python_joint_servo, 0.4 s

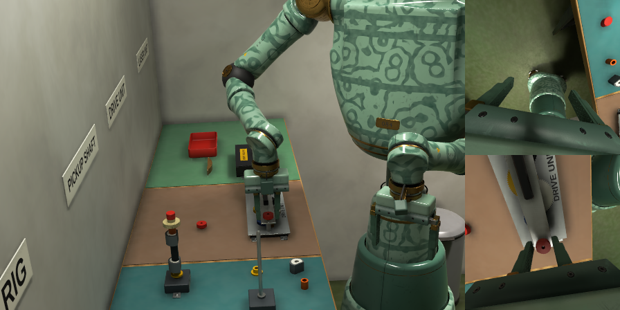R joints 19 48 -57 107 68 -92 -136, 303 -254 62, 0 0 -100, -56 83 0, 37. L joints 13 -2 -17 97 55 -139 71, 389 136 125, 0 0 -100, 0 -100 0, 110. Torso joints 492. Base. Camera 1496 508 808, -75 -54 -38, -57 82 -6
right.servo_j([0.327, 0.830, -0.991, 1.864, 1.181, -1.600, -2.381])
right.gripper.move(0.037)
left.servo_j([0.226, -0.034, -0.303, 1.694, 0.951, -2.420, 1.237])
left.gripper.move(0.110)
torso.move(0.492)
base.move(0.000, 0.000, 0.000)

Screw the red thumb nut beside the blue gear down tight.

right.servo_j([0.225, 0.775, -0.846, 1.864, 1.160, -1.679, -1.492])
right.gripper.move(0.000)
left.servo_j([0.226, -0.035, -0.304, 1.694, 0.951, -2.420, 1.237])
